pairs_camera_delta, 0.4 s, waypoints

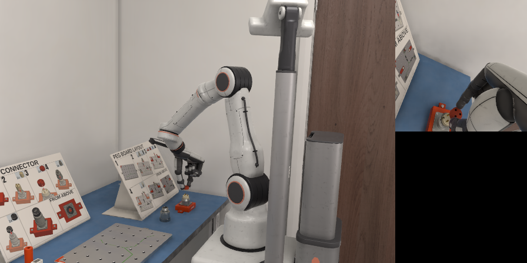R -51 236 1732, -1 98 18, 62 -14 77, 11, tips 21 43 176, 22 86 178, 10 64 89, -14 61 79, -31 59 72. Base. Camera 614, 3 -99 -15

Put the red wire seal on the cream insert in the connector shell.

position x=-1 y=+18 z=+3 rotation rx=+0.1 ry=-0.8 rz=-0.1 grip=-11 thumb thumb_x=+1 thumb_y=+13 thumb_z=-3 index index_x=+2 index_y=-14 index_z=-4 middle middle_x=+0 middle_y=+0 middle_z=+0 ring ring_x=+0 ring_y=+0 ring_z=+0 little little_x=+1 little_y=+0 little_z=+0 | base forward=+0 left=-1 turn_left=+0.0
